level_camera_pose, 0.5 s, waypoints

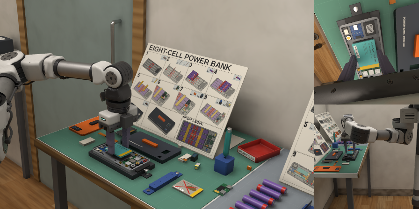R -96 568 1046, 0 100 0, 67 0 74, 47. Base. Camera 1466, 1 38 92, 100 -3 0
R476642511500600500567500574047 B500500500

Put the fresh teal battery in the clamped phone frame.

R476644511500600500567500574037
